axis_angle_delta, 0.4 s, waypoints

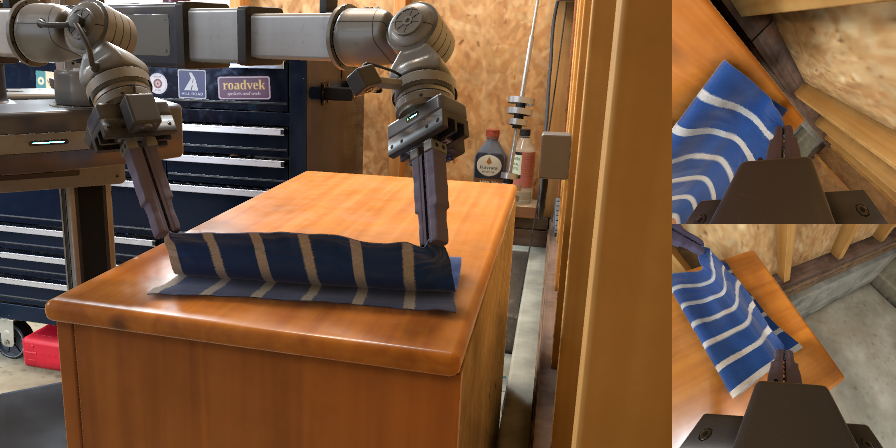R 558 135 799, 59 10 -80, 17 -98 0, 2. L 726 356 803, 55 -28 -78, 83 25 50, 2. Camera 1293 -59 989, -85 46 -24, 47 88 1

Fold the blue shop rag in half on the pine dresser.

right position: -3.6 2.8 0.7; rotation: 0.18 -0.98 0.00 2.2; gripper: 0.0
left position: -4.3 3.8 0.7; rotation: -0.41 -0.91 -0.06 2.5; gripper: 0.0
